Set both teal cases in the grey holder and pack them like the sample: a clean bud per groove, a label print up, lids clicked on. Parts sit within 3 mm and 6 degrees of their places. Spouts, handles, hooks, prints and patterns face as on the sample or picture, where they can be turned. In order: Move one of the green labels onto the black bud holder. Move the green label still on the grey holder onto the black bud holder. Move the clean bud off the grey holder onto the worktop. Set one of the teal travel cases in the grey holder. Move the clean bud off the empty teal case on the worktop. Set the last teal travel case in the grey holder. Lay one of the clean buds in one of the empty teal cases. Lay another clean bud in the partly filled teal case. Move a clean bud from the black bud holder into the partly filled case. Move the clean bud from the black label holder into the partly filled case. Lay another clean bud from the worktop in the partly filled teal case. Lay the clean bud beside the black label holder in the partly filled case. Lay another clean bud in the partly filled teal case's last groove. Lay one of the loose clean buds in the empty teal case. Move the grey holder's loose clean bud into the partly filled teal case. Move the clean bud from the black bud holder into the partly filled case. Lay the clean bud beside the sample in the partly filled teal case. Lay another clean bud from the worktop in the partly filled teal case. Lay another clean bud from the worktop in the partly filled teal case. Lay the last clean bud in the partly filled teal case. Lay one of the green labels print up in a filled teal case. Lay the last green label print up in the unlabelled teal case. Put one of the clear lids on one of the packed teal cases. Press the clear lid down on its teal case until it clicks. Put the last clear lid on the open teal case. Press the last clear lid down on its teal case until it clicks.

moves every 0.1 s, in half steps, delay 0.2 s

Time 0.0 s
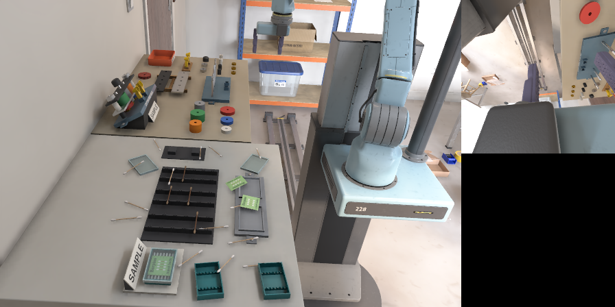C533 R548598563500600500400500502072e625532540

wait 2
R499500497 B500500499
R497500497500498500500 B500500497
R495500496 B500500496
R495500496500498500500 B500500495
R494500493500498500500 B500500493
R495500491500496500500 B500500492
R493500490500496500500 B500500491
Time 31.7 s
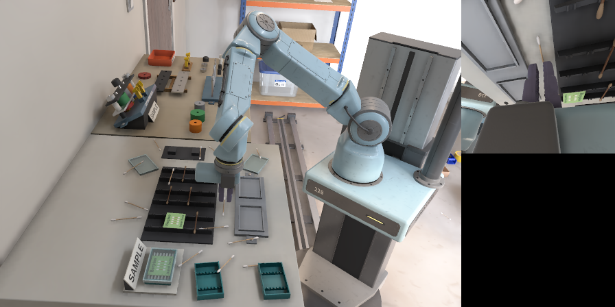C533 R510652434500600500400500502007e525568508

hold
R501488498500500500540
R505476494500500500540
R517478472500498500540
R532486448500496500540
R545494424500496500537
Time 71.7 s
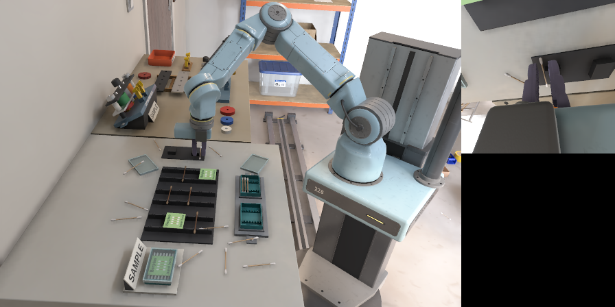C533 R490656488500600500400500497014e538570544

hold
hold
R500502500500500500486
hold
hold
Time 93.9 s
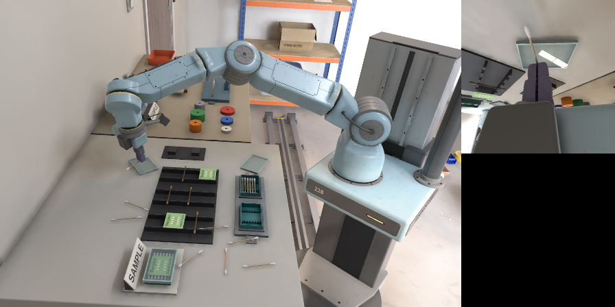C533 R452648473510599513422500563001e517581507

R600496481495476502500
R607500480495474502500
R610500479495474502500
R608500478493474501500
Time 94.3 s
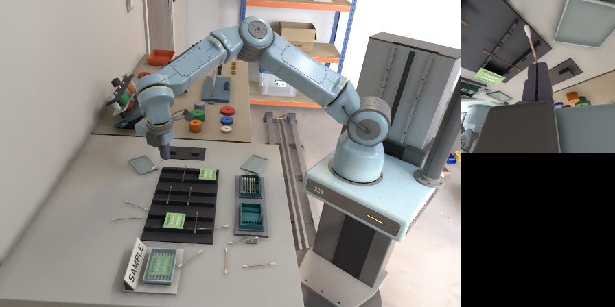C533 R473646469506599511412500548001e526570519

R610502479493474501500
R612502480493474501500
R610500479493474501500
R610502479494474499500
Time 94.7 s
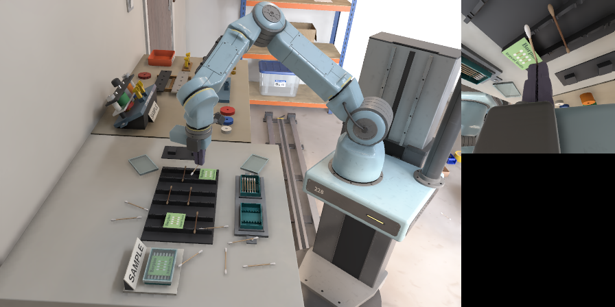C533 R497646464502600507405500530001e533563527

R606502479494476499500
R598506480494476499500
R577514484494480499500e498504504
R554524487496484498500e487514501
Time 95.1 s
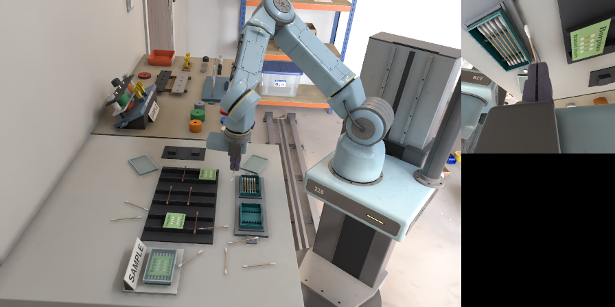C533 R521646460500600503401500511001e538558529

R529528493498490499500
R511524496
R501514498
hold
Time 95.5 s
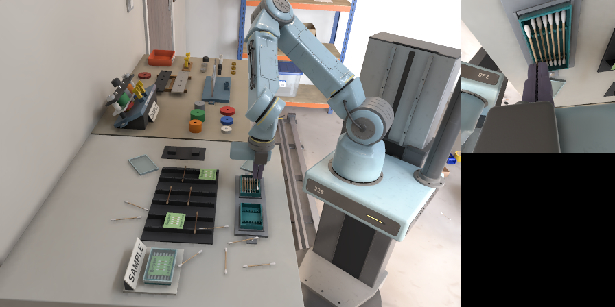C533 R531651457500600500400500501001e535561528

hold
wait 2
R500500500500500500512
hold
hold
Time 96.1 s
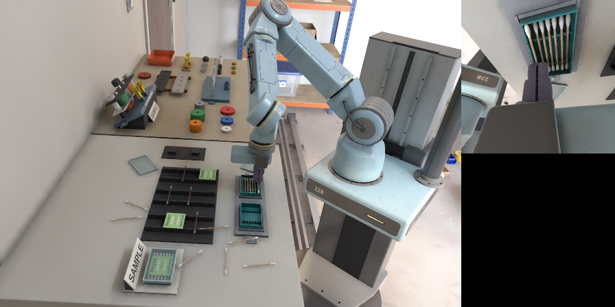C533 R531652457500600500400500501001e535561528

hold
hold
R500492500
R498480499
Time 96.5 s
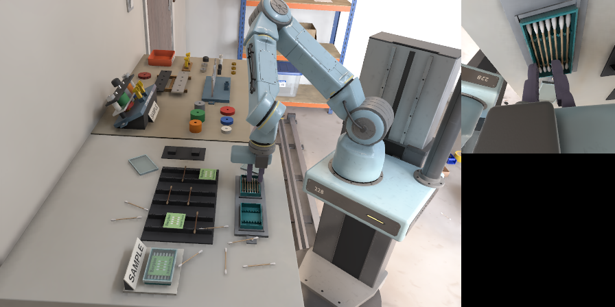C533 R531652457500600500400500501018e535561528

R493476482
R488482453
R481490424500498500500
R475496408
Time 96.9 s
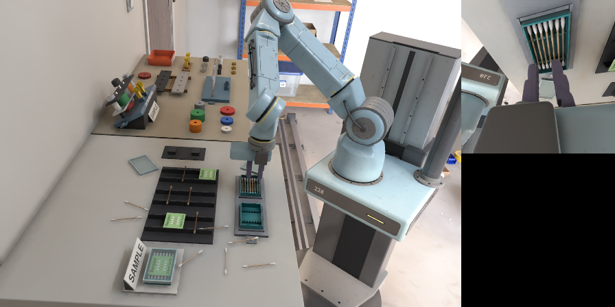C533 R529648453500600500400500501018e535560525

R471500397
R472500396
R474498396498498499500
R472498396e474530412
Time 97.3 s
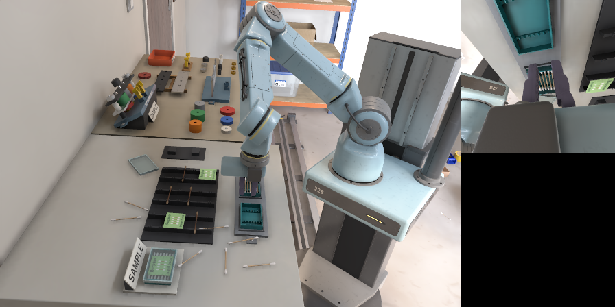C533 R523647431500600501400500500018e527563505

R472500396e479532410
R472502396499500502500
R472506400
R473516407
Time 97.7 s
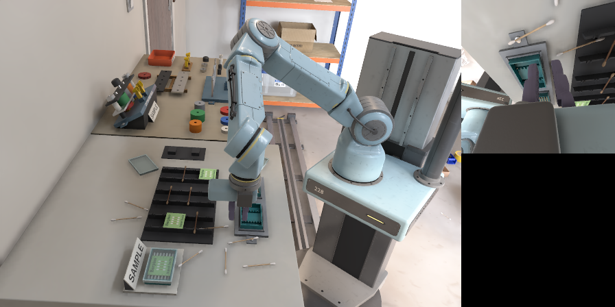C533 R517647408501600500400501499018e522570485

R481530426
R487542455500498500500
R494542480
R496534494
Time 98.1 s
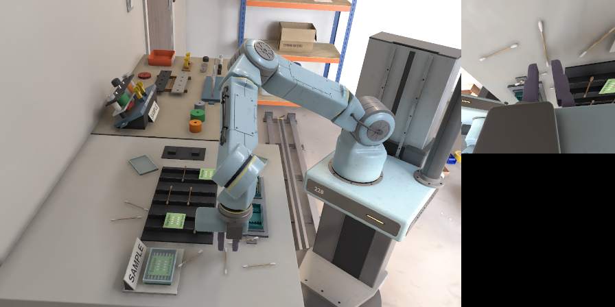C533 R513653392501600500400501499018e521578469

R500520500
hold
hold
R500502500500500500482
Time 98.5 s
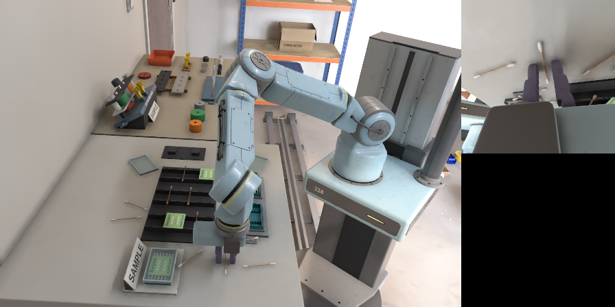C533 R512658391500600500400500498018e520581468

hold
hold
hold
hold
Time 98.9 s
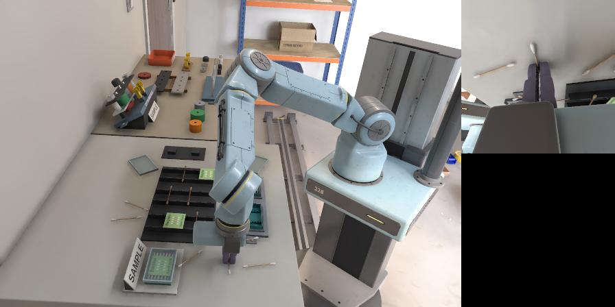C533 R512658391500600500400500498002e520581468

hold
R500498500
R500488500
R502474505
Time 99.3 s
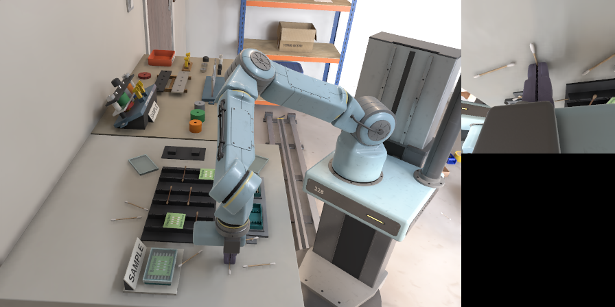C533 R512658391500600500400500498001e520581468

R505458522
R510452542500502500500
R517464571
R520480592500502500500
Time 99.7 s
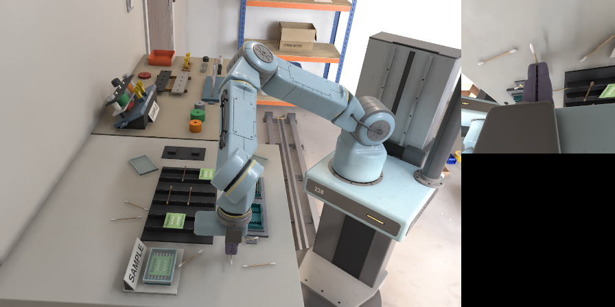C533 R513650396500600500400500499001e522574473

R522492599500502500500
R523500591
R518508574e505492568
R512516556
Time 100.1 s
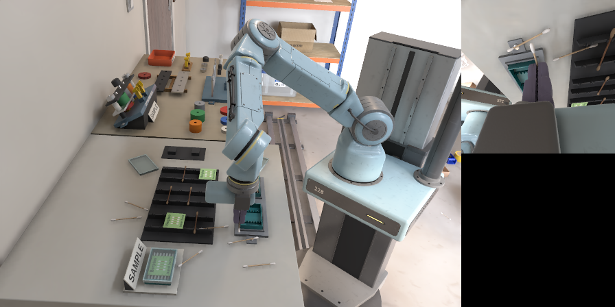C533 R518648416500600500400500500001e523567492

R506522531
R502520510500502500500
R500512500
hold
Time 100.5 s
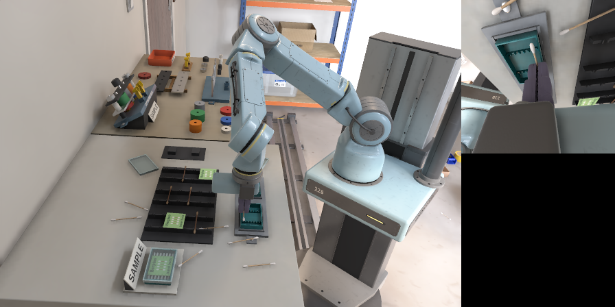C533 R520651424500600500400500501001e523568499

hold
R500502500500500500510
R500500500500500500504
hold
R498492499502506501500
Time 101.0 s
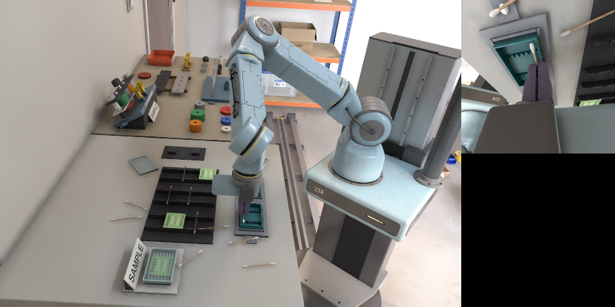C533 R520652424500600500400500501005e523568499

R499482497503516499500
R500476491503536499500
R496474479505556498500
R494482469507568499500
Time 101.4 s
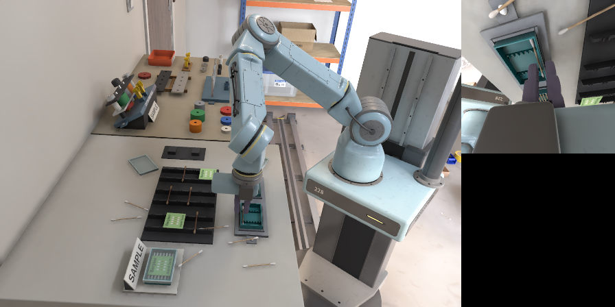C533 R520649423500600501401500510010e524566497

R492490464506570496500
R493496462506572496500
R494498460506572496500
R494500460504572495500
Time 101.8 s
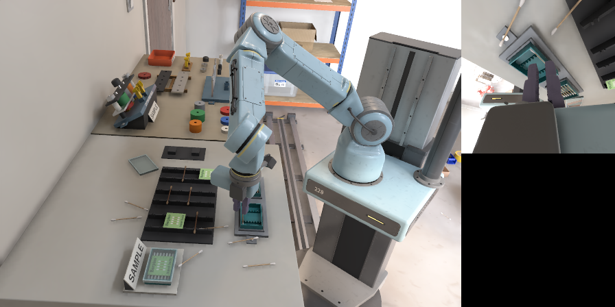C533 R519646417504600505418501557010e525566488

R494500460503572493500
R494500464503562493500
R494500469502552496500
R496500481501534498500
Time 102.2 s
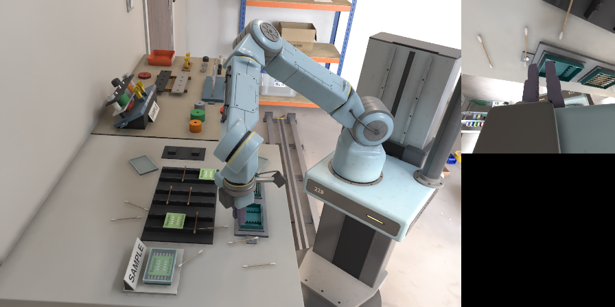C533 R517646408511599505460500592010e524568481

hold
R501500498500502500500
hold
hold
